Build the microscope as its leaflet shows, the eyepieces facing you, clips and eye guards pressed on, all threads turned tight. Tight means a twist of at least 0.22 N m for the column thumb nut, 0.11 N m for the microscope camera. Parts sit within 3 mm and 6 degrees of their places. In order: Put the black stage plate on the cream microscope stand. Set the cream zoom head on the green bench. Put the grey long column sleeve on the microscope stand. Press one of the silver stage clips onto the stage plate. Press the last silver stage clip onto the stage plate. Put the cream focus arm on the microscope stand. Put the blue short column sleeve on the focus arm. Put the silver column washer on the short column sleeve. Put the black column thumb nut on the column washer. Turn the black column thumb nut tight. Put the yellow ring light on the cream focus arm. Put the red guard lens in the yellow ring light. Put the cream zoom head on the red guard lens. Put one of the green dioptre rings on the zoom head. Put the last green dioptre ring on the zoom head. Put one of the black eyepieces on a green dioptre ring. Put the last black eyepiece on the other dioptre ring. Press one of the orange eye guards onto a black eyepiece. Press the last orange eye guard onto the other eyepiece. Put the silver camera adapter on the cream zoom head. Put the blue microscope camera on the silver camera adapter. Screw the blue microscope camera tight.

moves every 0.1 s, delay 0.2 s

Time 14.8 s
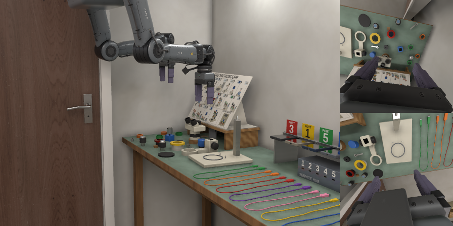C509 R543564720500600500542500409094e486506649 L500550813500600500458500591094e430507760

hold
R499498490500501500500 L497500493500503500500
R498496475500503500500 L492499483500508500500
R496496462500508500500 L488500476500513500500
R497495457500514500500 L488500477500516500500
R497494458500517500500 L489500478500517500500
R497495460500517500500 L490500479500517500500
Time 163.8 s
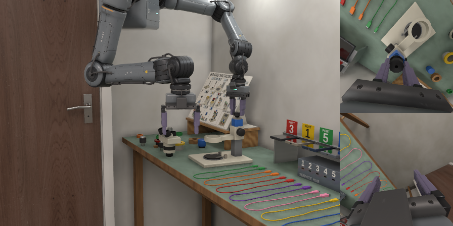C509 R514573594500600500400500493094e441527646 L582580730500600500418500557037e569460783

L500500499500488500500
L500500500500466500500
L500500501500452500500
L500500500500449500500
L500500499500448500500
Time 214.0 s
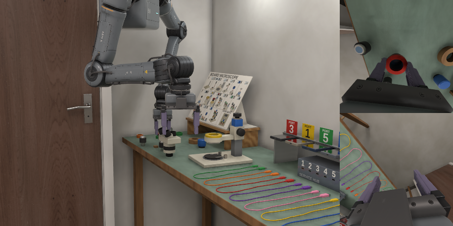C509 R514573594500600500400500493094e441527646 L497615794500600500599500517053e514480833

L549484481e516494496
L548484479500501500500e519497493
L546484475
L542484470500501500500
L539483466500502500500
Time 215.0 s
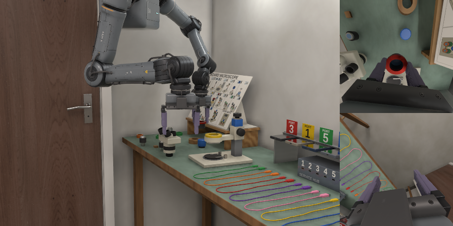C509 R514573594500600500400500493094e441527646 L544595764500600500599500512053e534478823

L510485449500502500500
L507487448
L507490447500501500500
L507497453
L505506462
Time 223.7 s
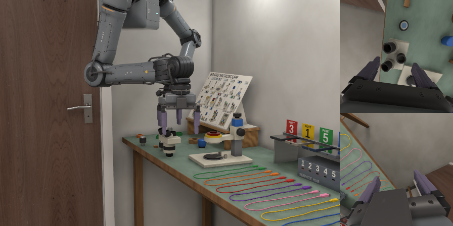C509 R514573594500600500400500493094e441527646 L504594744500600500591500542086e532495813

L500533501
L500532501e501510489
L500527500e502509489
L501520500
L500511500
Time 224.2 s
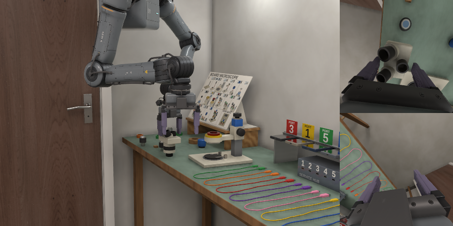C509 R514573594500600500400500493094e441527646 L504608744500600500591500542086e532499810

hold
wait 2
L500499500500500500460
L500500500500500500460
L500500500500500500460
hold
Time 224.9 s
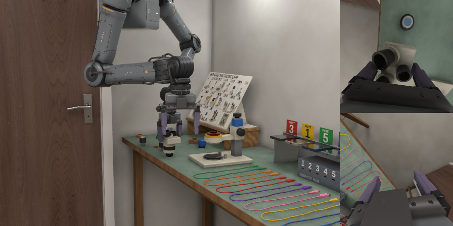C509 R514573594500600500400500493094e441527646 L505613744500600500591500542086e531501807

hold
L500500500500500500460
L501500500500499500490
L501500500500499500490
L501493501500500500490
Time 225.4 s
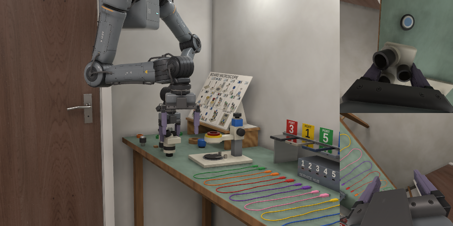C509 R514573594500600500400500493094e441527646 L504613744500600500591500542069e531501807

L502481501
L509471505
L522465511
L534466517500501500500e508470519
L540472520500502500500
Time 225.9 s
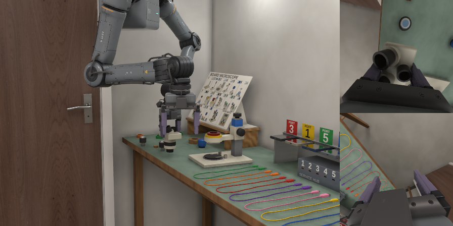C509 R514573594500600500400500493094e441527646 L506606745500600500591500542069e532498811

L544477520500502500500
L545477519
L547476512500501500500
L546474501500502500500
L542472487e521490487
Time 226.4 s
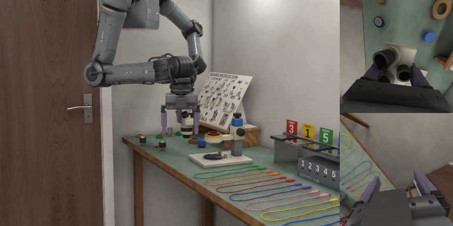C509 R514573594500600500400500493094e441527646 L528592755500600500592500540069e534482821

L535472473500502500500e529495476
L527474462
L519476455500501500500
L513480451500502500500
L511483450e534497451
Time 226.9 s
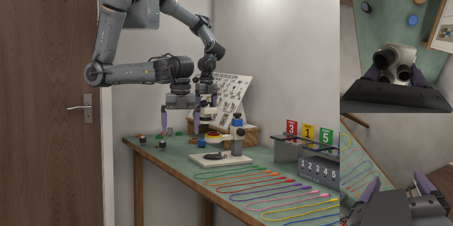C509 R514573594500600500400500493094e441527646 L549578746499600500593501537069e546477813

L509491455e533488452
L507502465500501499500e522494460
L503511479500501500500e509504475
L501514491e501508489
L501511499e498506497
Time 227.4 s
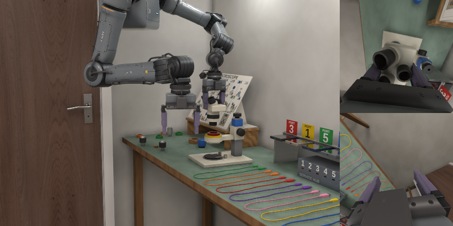C509 R514573594500600500400500493094e441527646 L554573722500600501594500535069e562477789

Le499501500
hold
hold
L500499500
L500500501
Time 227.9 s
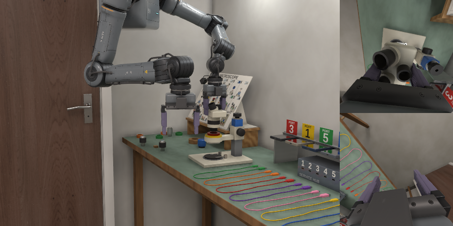C509 R514573594500600500400500493094e441527646 L554578719499600501594500535069e562479786

L500501501
L500501500
L500501499
L500501500
L501502501
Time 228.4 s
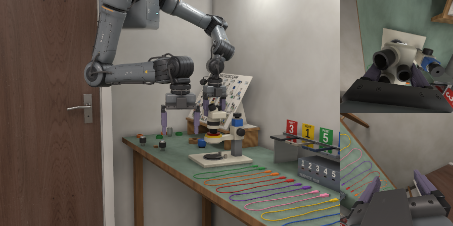C509 R514573594500600500400500493094e441527646 L554579720499600500594500535069e562480786

L501502501
L500503500
L500503500
L500503500
L500503500
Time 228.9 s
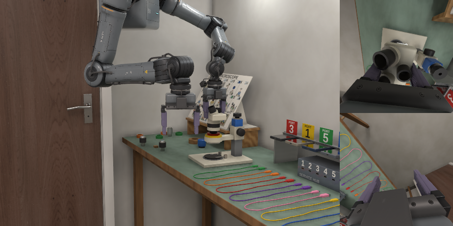C509 R514573594500600500400500493094e441527646 L554582720500600500594500535069e561481786

L500503500
L500503500
L500502500
hold
hold
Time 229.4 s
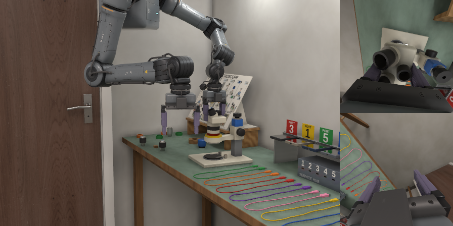C509 R514573594500600500400500493094e441527646 L554585720500600500594500535069e561482785

L501500500500500500510
hold
hold
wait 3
L499494501
L499482501
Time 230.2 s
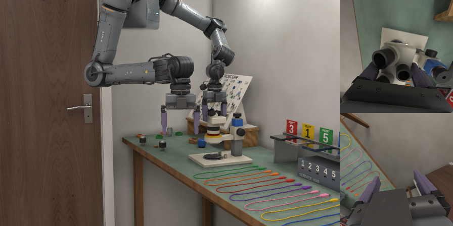C509 R514573594500600500400500493094e441527646 L554585720500600500594500535079e561483785

L500468500
L501458499e511473502
L499462511500498500500e509467509
L496478531500494500500e496476529
L492492546500490501500e483487544
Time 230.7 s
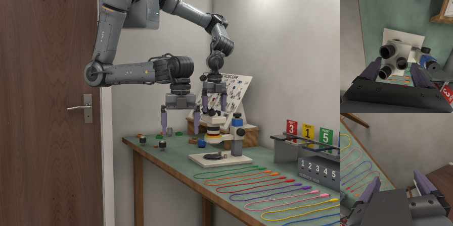C509 R514573594500600500400500493094e441527646 L554572719500600500594500535079e563475787

L491498551500487501500e474491550
L492500552500485500500e468490551
L492500552500484500500e463490549
L493501549500486500500e460492545
L494501544500490500500
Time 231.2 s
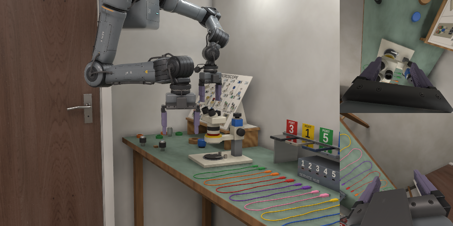C509 R514573594500600500400500493094e441527646 L551566743500600500585500553079e554466810

L495500530500494500500
L498500513
hold
hold
hold
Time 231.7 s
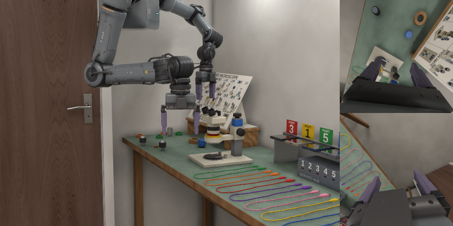C509 R514573595500600500400500493094e441527646 L548566762500600500575500566079e537462827

B496499504
B484496514
B469491528
B458487538
L497501500 B454486542
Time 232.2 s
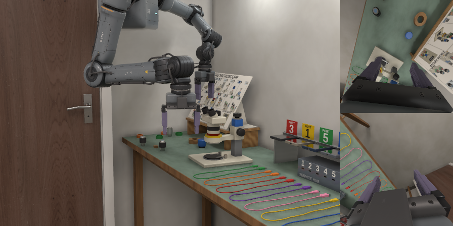C509 R514573595500600500400500491094e439527645 L545566763500600500574500568079e533462828

B458488538
B469491527
B486496513
hold
hold
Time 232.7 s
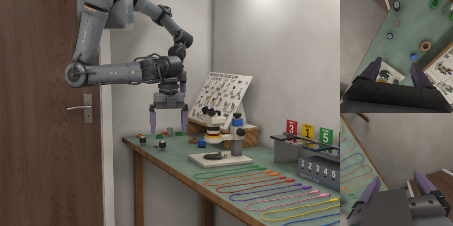C509 R503573600499600500403499478094e424527639 L511566770500600500564500577079e492462833

hold
hold
hold
hold
hold
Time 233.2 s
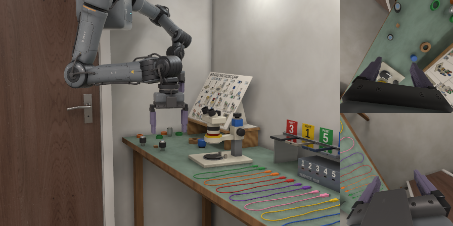C509 R504573600500600500403500477094e424527639 L511566770500600500564500577079e491462833

L505510516500499500480
L511520533500497500500
L512525542500494500500
L512527542500491500500
L511528543500490500500
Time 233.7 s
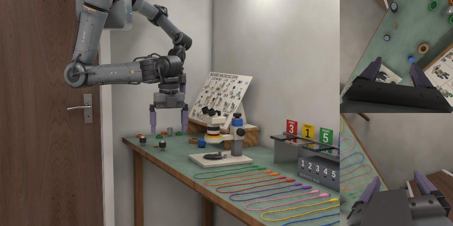C509 R504573600500600500403500477094e424527639 L514570777500600500562500579079e487462835

L509528543500490499500
L504529542500489499500
L499530541500489500500
L494530541500490500500
L489530539500490500500e497504500
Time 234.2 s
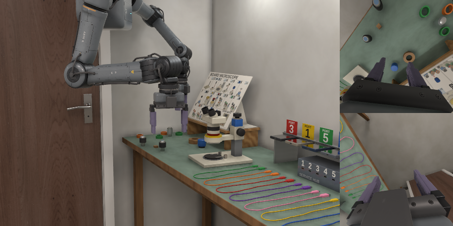C509 R504573600500600500403500477094e424527639 L519586801500600499546501589059e481463837

L482530537501489500500
L478530534501489499500
L471530532500490499500
L469528530500490500500
L467527528500490500500
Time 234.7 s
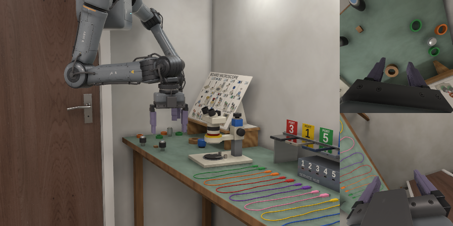C509 R504573600500600500403500477094e424527639 L511603822500600500527500596059e479467837

L467526526500491500500
L469523523500494500500
L475520518500496499500
L484519512
L492517505
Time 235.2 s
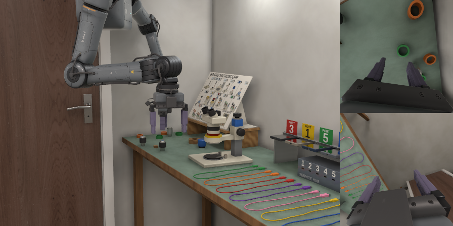C509 R504573600500600500403500477094e424527639 L494618837499600499511501599059e475475835

L499510502
hold
hold
hold
L499507500
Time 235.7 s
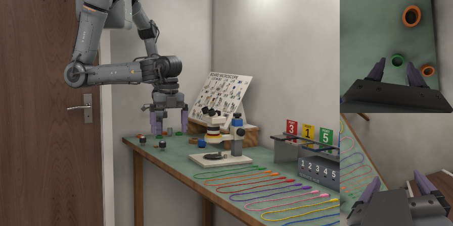C509 R504573600500600500403500477094e424527639 L490625841500600499509501600059e475481833

L498514502e507514491
L499515501500500501500e507515490
L501511500
L499506500
hold
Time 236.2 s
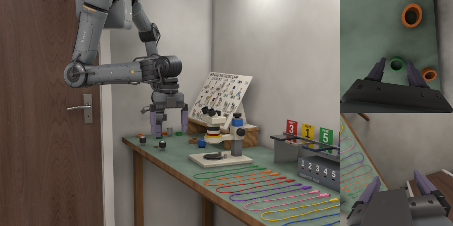C509 R504573600500600500403500477094e424527639 L489629841500600499509501600059e477486830

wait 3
L500500500500500500460
L500500500500500500460
L500500500500500500460
hold
L500500500500500500460
L500500500500500500460
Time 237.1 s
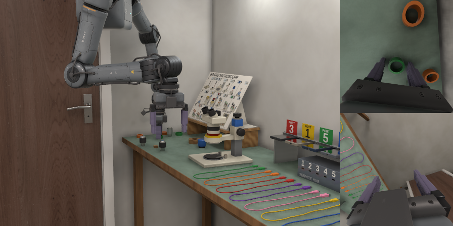C509 R504573600500600500403500477094e424527639 L489631841500600500509500600056e477487829

L500500500500500500490
L500500500500500500490
L501494499500500500490
L501482498
L504473492501501500500
L510469480500503500500
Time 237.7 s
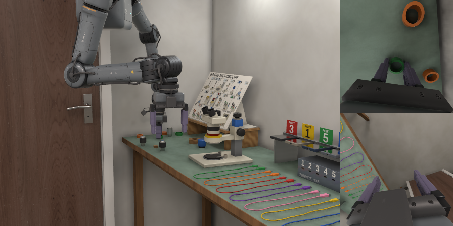C509 R504573600500600500403500477094e424527639 L489630841500600500509500600041e477486830

L514469467499506500500
L516471461500509500500
L517474459500511500500
L519476457500512500500
L518477456500513500500e509492500
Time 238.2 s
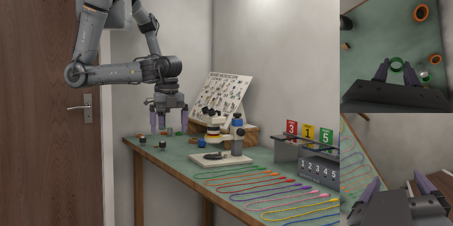C509 R504573600500600500403500477094e424527639 L494614828500600500518500598041e474472837

L518477456500514500500
L519478456499514501500
L518479456499513501500
L519478456501513499500
L519478457502513496500
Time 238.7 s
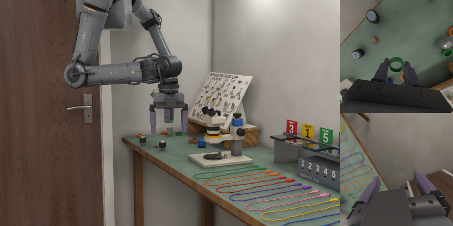C509 R504573600500600500403500477094e424528639 L505601804500600500542500591041e479468837

L520478457503513493500e519503491
L520478457504513493500e524504488
L521478457504513493500e526507485
L521478456505514493500e530509481
L521478457505513493500e534509476
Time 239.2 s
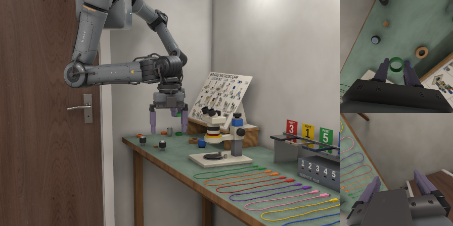C509 R504573600500600500403500477094e424527639 L515588780509600504563492577041e489469832

L521478457505513493500e537509469
L520478457506513493500e540509464
L520477456507513493500e542508458
L521478456507512493500e542506449
L521479456507512494500e546493440
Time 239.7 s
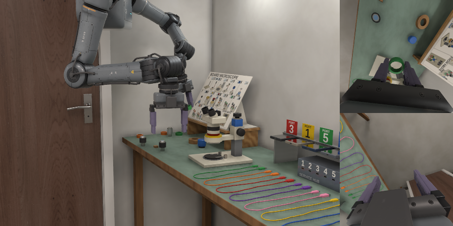C509 R504573600500600500403500477094e424528639 L527576756524597509578475557041e508474817

L520480456507511495500e547479433
L520482458506509495500e541469431
L517490463505506497500e529473440
L512502473503503499500e516483455
L508511484e508490472
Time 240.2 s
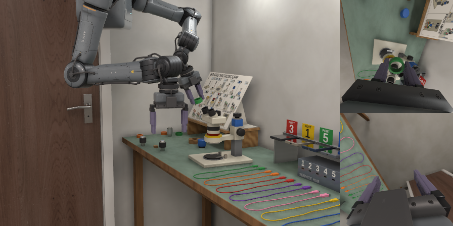C509 R504573600500600500403500477094e424527639 L538564731538592514585460535041e531467784

L506514494500501500500e503497487
L504511500
hold
L500501500
hold
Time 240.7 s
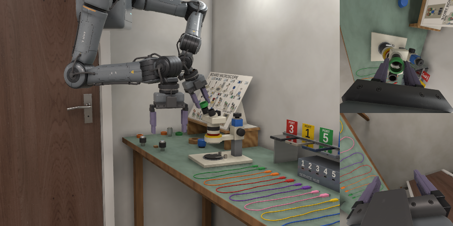C509 R504573600500600500403500477094e424528639 L543568724539591515585458531041e536463770

hold
L499501501498501501500
L500501502494502502500
L500501504491503503500
L500501503490504504500
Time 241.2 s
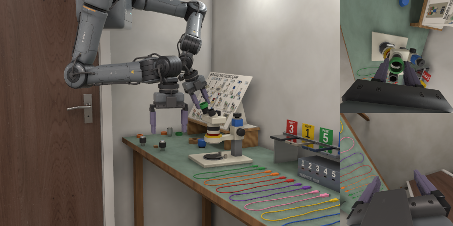C509 R504573600500600500403500477094e424528639 L543569724538592513586460531041e536463772

L501502501489504505500
L502503500490503504500
L502502500494502502500
L501502499
L500502499505498498500
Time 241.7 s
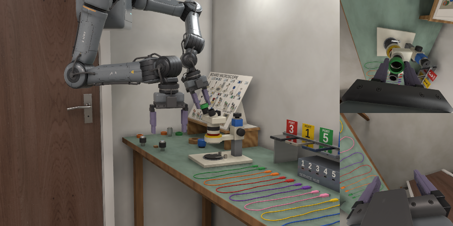C509 R504573600500600500403500477094e424528639 L543570725532595494590472532041e531461790

L500503500511496496500
L500502498513495494500e513508454
L500502499513495494500
L501502500509497496500
L502503501
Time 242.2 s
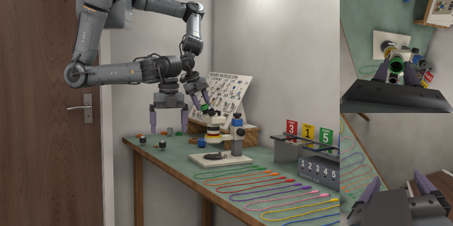C509 R504573600500600500403500477094e424528639 L543571724538592509587462532041e534463780

L502504501
L502504501
L502504500
L502504501
L502504501
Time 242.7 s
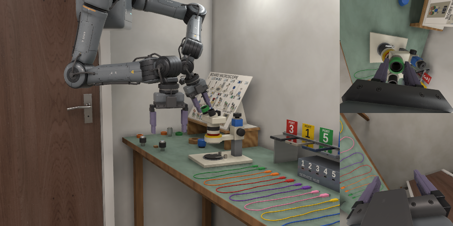C509 R504573600500600500403500477094e424528639 L544573725540591515585458531041e535466772

L502504501
L502505501
L502504501
L501502500
hold
